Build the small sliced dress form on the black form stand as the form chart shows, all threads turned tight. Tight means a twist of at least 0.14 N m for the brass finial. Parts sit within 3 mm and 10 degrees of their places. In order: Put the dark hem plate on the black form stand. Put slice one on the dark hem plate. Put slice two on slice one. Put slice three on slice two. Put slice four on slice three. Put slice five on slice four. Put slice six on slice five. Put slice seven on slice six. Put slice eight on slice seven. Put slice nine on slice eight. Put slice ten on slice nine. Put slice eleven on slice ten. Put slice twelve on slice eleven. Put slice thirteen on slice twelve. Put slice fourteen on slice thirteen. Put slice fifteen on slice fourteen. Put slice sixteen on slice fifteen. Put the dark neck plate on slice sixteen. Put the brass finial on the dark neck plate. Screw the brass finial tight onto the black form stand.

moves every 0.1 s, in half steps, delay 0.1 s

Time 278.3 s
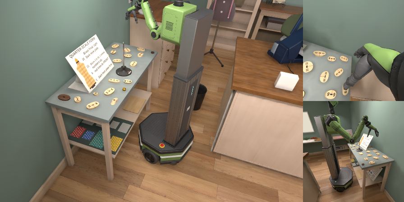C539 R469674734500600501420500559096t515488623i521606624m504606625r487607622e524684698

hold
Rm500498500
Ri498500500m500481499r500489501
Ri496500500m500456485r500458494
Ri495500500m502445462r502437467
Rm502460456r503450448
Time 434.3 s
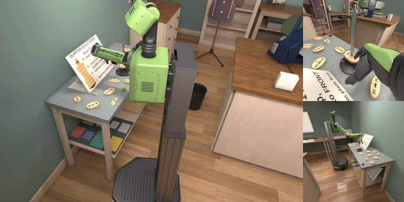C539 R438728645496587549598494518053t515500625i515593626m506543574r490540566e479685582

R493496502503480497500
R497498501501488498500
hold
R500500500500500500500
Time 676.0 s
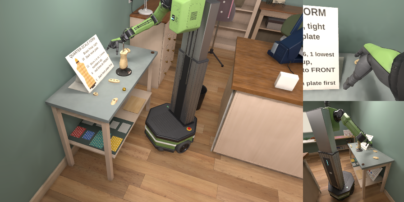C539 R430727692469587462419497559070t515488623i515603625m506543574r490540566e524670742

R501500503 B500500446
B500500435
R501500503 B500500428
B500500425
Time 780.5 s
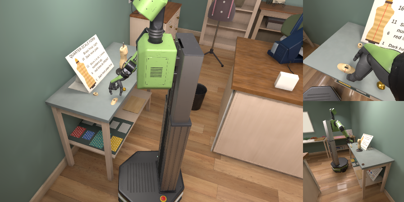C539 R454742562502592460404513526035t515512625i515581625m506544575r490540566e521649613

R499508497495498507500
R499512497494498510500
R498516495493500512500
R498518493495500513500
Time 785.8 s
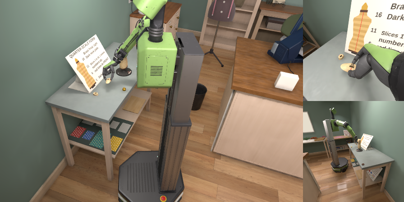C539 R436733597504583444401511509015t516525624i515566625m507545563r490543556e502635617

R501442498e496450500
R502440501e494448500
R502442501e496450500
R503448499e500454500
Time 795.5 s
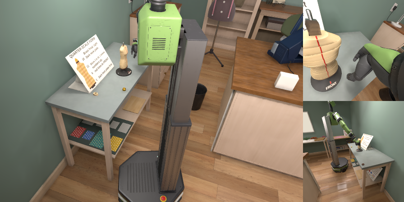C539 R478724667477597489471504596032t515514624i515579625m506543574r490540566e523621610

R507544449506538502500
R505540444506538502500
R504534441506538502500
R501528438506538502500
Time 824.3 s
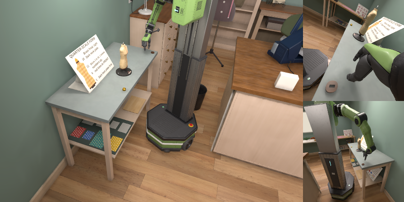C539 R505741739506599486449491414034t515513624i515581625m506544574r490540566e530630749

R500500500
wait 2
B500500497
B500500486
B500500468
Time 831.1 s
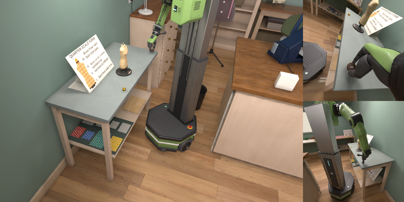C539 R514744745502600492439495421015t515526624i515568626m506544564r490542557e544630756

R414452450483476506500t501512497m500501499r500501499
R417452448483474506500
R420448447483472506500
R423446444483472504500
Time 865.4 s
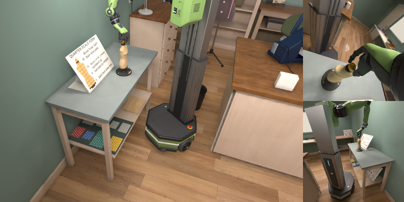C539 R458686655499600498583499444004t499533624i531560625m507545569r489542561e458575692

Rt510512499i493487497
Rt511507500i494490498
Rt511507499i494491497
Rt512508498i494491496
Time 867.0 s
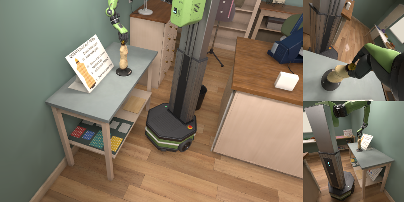C539 R458686655499600498583499444017t511525624i520568626m507545569r489542561e458575692

Rt487508500i513492500
Rt496509499i505492499
Rt505511499i497490498
Rt509512499i492487497
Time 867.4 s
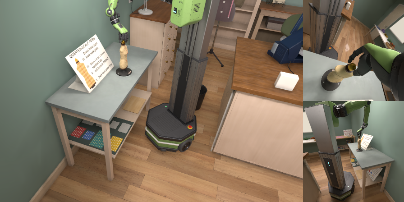C539 R458686655499600498583499444002t500534624i531558625m507545569r489542561e458575692

Rt511508500i493490498
Ri494491497
Rt511508498i494491496
Rt511508498i494491496
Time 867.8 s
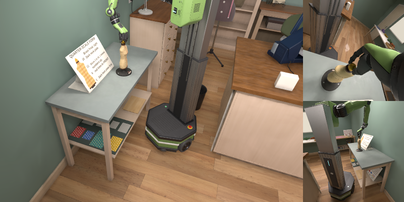C539 R459686655499600498583499444005t503532625i527559626m507545569r489542561e458575692

Rt512509497i493491496
Rt512511497i493490496
Rt512512496i494489495
Rt510513496i495488496
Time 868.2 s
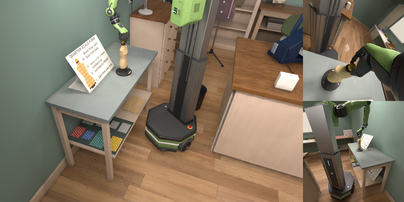C539 R459686655499600498583499444010t511529625i519564626m507545569r489542561e458575692

Rt508513496
Rt502499500i498500500
Rt500496500i499502500
Rt500495500i500503500
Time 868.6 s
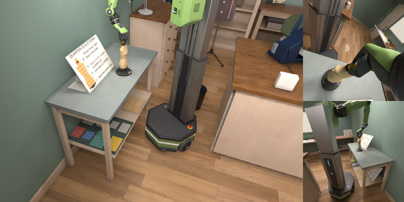C539 R458686655499600498583499444013t516528625i515566626m507545569r489542561e458575692

Rt497496499i502502499
Rt491499499i509500499
Rt485504500i513496500
Rt485508500i514493500
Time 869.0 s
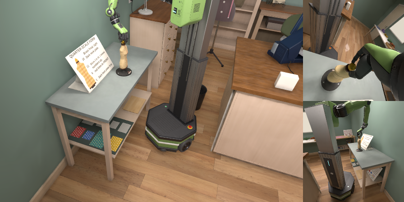C539 R458686655499600498583499444015t507525624i523567626m507545569r489542561e458575692

Rt492509500i508492500
Rt501510500i500491499
Rt508512499i494488497
Rt510512498i493488496
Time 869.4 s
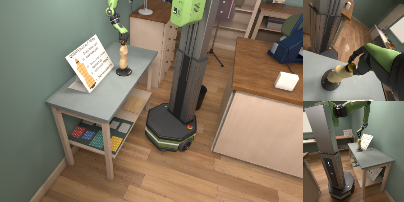C539 R458686655499600498583499444001t501535624i530557625m507545569r489542561e458575692

Rt511507499i494491497
Ri494492497
Rt512507499i494492497
Rt512508498i494491496
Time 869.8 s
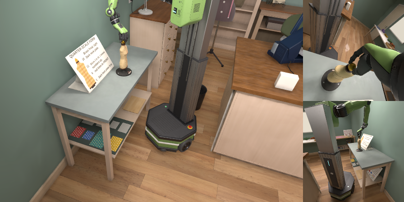C539 R459686655499600498583499444004t504533625i526559626m507545569r489542561e458575692

Rt512509497i493491496
Rt512510496i493490495
Rt511511496i494489496
Rt510513496
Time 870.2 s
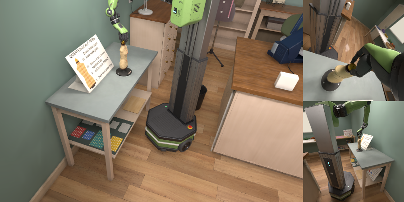C539 R459686655499600498583499444010t512529624i518564626m507545569r489542561e458575692

hold
Rt502498500i498501500
R500500500t501495500i499504500
Rt499495500
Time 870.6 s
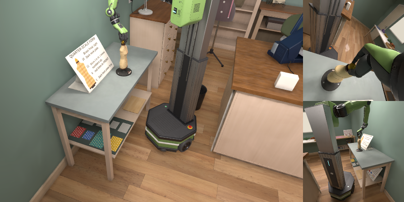C539 R459686655499600498583499444013t516527624i515566626m507545569r489542561e458575692

Rt494497500i506501500
Rt487502500i512498500
Rt484507500i515494500
Rt488509499i510492499
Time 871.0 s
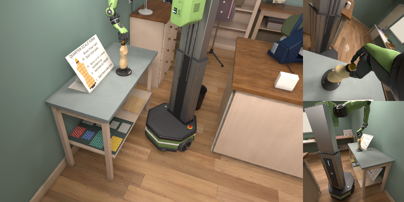C539 R458686655499600498583500444013t504527625i527566626m507545569r489542561e458575692

Rt498509500i503491499
Rt506511499i496489497
Rt510512499i493488497
Rt511508499i494490497
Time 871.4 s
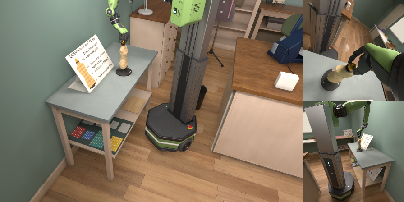C539 R458686655499600498583500444002t501535624i529558625m507545569r489542561e458575692

Rt511507499i494491497
Ri494491496
Rt511508498i493491496
Rt512509497i493491496
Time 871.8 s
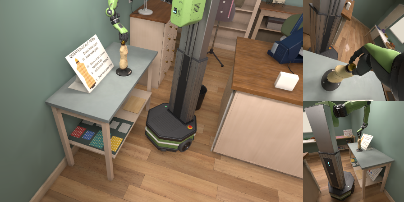C539 R459686655499600498583499444005t504532625i525561626m507545569r489542561e458575692

Rt513510497i494490496
Rt512511496i494489496
Rt511512496
hold
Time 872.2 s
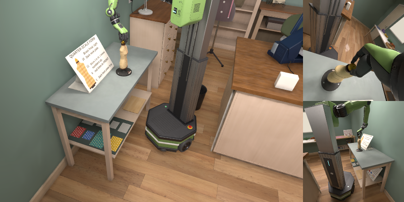C539 R459686655499600498583499444011t513529624i517564626m507545569r489542561e458575692

Rt504499500i498500500
Rt502496500i498503500
Rt501496500i499503500
Rt496497499i503502499
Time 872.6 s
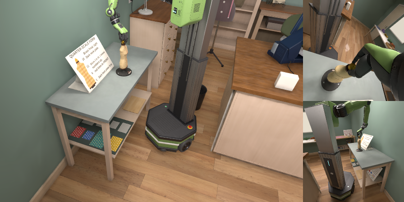C539 R459686655499600498583499444016t516526624i515568626m507545569r489542561e458575692

Rt490500500i510499500
Rt484505500i514495500
Rt485508500i513492500
Rt493509500i506492499
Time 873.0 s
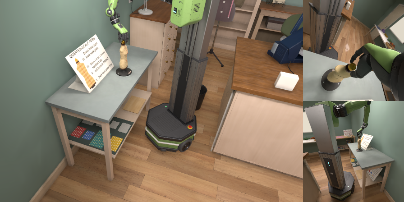C539 R458686655499600498583500444011t501528624i529564626m507545569r489542561e458575692

Rt503511499i498490498
Rt510512499i494488497
Rt512508499i494490497
Ri494491497
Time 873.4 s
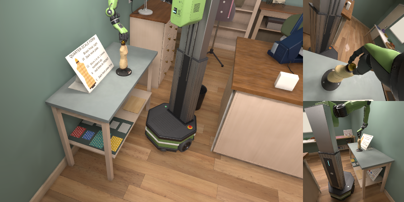C539 R458686655499600498583499444002t501535624i529558626m507545569r489542561e458575692

Rt511507499
Rt511508498i494491496
Rt512509497i493491496
Rt512510497i493490496
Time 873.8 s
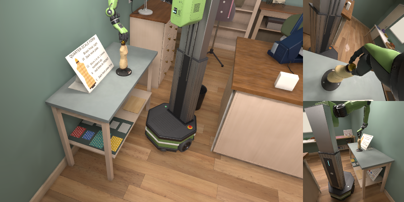C539 R459686655499600498583499444007t506531624i525561626m507545569r489542561e458575692

Rt512511497i493489496
Rt511512496i495488496
Rt509513496i497487496
Rt504500499i498500499
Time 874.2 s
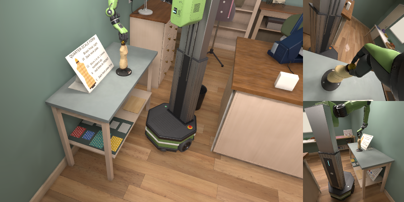C539 R459686655499600498583499444010t515529624i516564626m507545569r489542561e458575692

Rt502497500i499502500
Rt501495500i499504500
Rt499496500i501503500
Rt492499500i507501500
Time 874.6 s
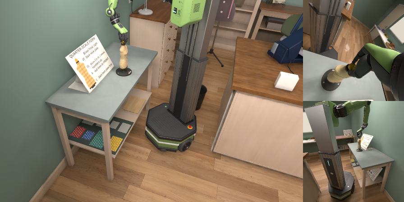C539 R459686655499600498583499444017t516525624i515568626m507545569r489542561e458575692

Rt486503500i513496500
Rt484507500i514493500
Rt490508499i509492499
Rt499510499i501491498
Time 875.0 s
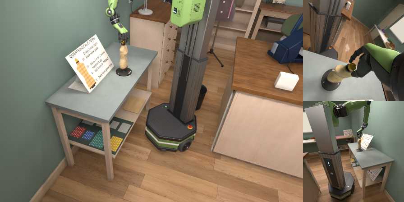C539 R458686655499600498583500444008t499530624i531562626m507545569r489542561e458575692

Rt508512499i495488497
Rt510512499i493488497
Rt511507500i494491498
Rt511507499
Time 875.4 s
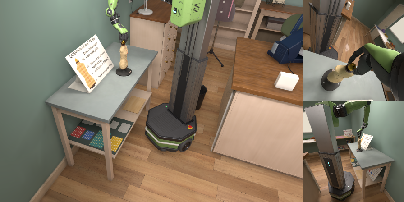C539 R458686655499600498583499444002t502534624i528558626m507545569r489542561e458575692

Rt511508498i494492496
Rt512509498i494491496
Rt512509497i493491495
Rt512510497i494490496
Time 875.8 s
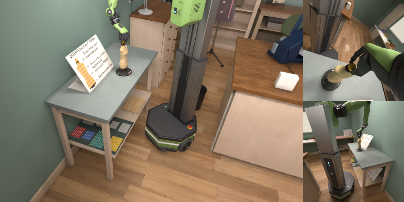C539 R459686655499600498583499444007t507531625i524561626m507545569r489542561e458575692

Rt511511496i494489496
Rt510512496i496488496
Rt508513496
Rt502499500i498501500
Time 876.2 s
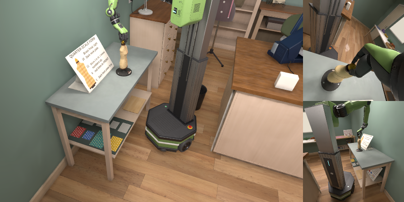C539 R459686655499600498583499444010t515529624i516564626m507545569r489542561e458575692

Rt501495500i499504500
Rt500495500i499504500
Rt495497500i504502500
Rt488501500i511499500
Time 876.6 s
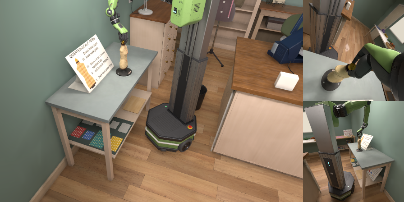C539 R458686655499600498583499444017t515524624i516568626m507545569r489542561e458575692

Rt484506500i515494500
Rt487508500i513493500
Rt496509499i505491499
Rt505511499i497489498
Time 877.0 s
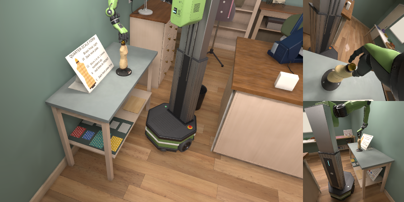C539 R458686655499600498583500444006t499532625i532561626m507545569r489542561e458575692

Rt510513498i492487496
Rt511508500i493490497
Ri494491497
Rt511507499
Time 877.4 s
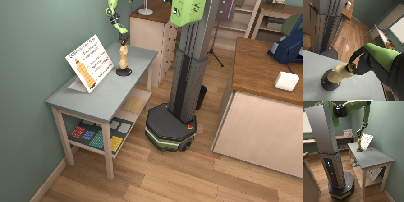C539 R458686655499600498583499444003t502534625i528559626m507545569r489542561e458575692

Rt512508498i494491496
Rt512509497i493491496
Rt513510496i493490495
Rt512511496i494489495
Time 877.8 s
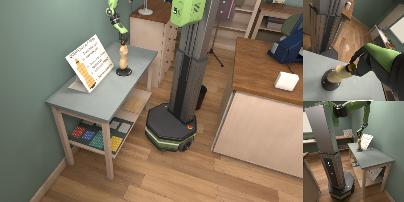C539 R459686655499600498583499444008t508530624i522563626m507545569r489542561e458575692

Rt511512496i495488496
hold
Rt504499500i497500500
Rt502497500i498502500
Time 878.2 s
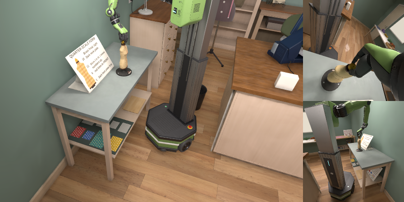C539 R459686655499600498583499444011t515529624i516565626m507545569r489542561e458575692

Rt502495500i499503500
Rt498496499i502502499
Rt491499500i508500500
Rt485504500i514496500
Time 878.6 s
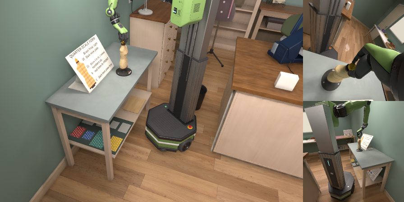C539 R458686655499600498583500444017t513524624i518568626m507545569r489542561e458575692

Rt485508500i514493500
Rt492509500i508492499
Rt501510499i499490498
Rt508512499i494488497
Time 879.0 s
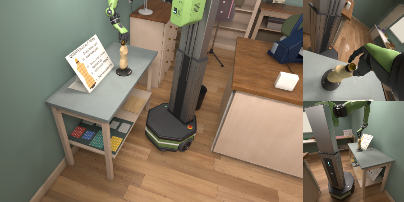C539 R458686655499600498583500444003t500533624i531559625m507545569r489542561e458575692

Rt510512499i493488497
Rt511507499i494491497
hold
Rt512508498i494491496
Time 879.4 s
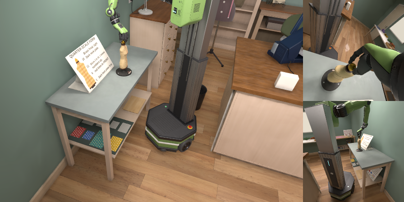C539 R459686655499600498583499444004t503533624i528559626m507545569r489542561e458575692

Rt512509498i494491496
Rt512510497i493490496
Rt511511497i493489496
Rt511512496i494488496
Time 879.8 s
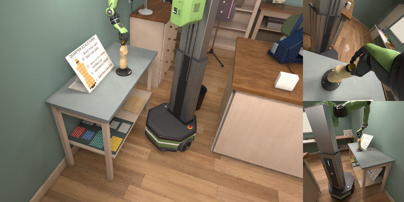C539 R459686655499600498583499444010t510529625i521563626m507545569r489542561e458575692

Ri496487496
Rt508514496
Rt502498499i499501499
Rt500495499i499504499
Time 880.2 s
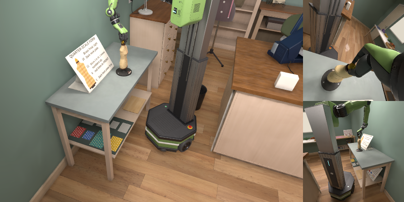C539 R458686655499600498583500444011t517528625i515565626m507545569r489542561e458575692

Rt498495500i500504500
Rt493498500i506501500
Rt487502500i512497500
Rt484507500i515493500
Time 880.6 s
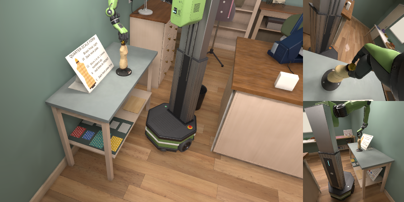C539 R458686655499600498583500444016t510525624i521567626m507545569r489542561e458575692

Rt488509500i510492500
Rt497510500i503492499
Rt506511499i496489497
Rt510512498i493488496
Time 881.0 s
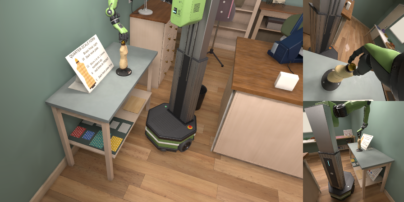C539 R458686655499600498583500444001t500535624i530558625m507545569r489542561e458575692

Rt511507499i494491497
Rt511507499
Rt511507499i494492497
R500500500t512508498i494492496
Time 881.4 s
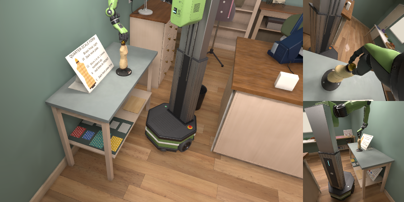C539 R459686655499600498583499444004t503533624i527559626m507545569r489542561e458575692

Rt512509497i493491496
Rt512510497i493490496
Rt512511496i494489496
Rt511512496i496488496
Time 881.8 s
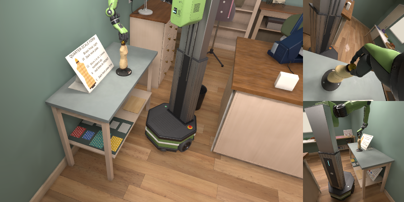C539 R459686655499600498583499444009t511530624i519563626m507545569r489542561e458575692

hold
Rt503499500i498500500
Rt502496500i499503500
Rt501495500i499504500
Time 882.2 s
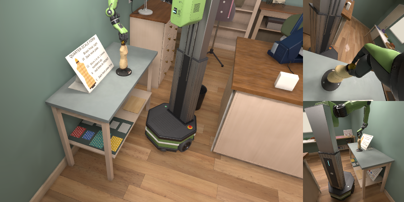C539 R459686655499600498583499444013t516528624i515566626m507545569r489542561e458575692

Rt496497500i503502500
Rt489500500i509499500
Rt484505500i514495500
Rt486508500i513493500
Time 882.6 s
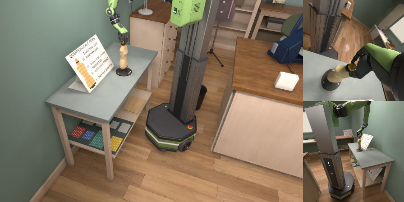C539 R458686655499600498583500444015t506526625i524566626m507545569r489542561e458575692

Rt494509499i506492499
Rt503511499i498490498
Rt509512499i493487497
Rt512508500i494490497
